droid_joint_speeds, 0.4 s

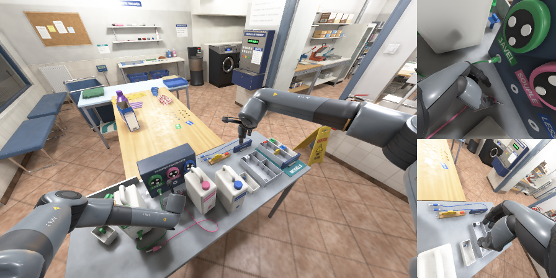R joints 88 57 -83 86 -114 67 -112, 656 -131 1268, 0 -1 -100, 97 -23 0, 34, tips 17 22 124, 26 72 124, 6 72 124, -13 40 67. L joints 46 46 -99 92 17 -66 -132, 542 213 936, 76 -17 -62, 28 -78 55, 13, tips 17 -26 124, 25 -67 125, 6 -44 75, -13 -40 67. Torso joints 921. Base. Camera 136 4 1687, 77 3 -63, 4 -100 0

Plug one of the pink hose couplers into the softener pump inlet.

[0.00, 0.00, 0.00, 0.00, 0.00, 0.00, 0.00, 0.65, 0.000, 0.000, 0.000, 0.000, 0.000, 0.000, 0.000, 0.000, 0.000, 0.000, 0.000, 0.000, 0.16, -0.04, -0.30, -0.01, -0.09, -0.08, -0.56, 0.86, 0.000, 0.000, 0.000, 0.000, 0.000, 0.000, 0.000, 0.000, 0.000, 0.000, 0.000, 0.000, 0.000, 0.000, 0.000, 0.000]
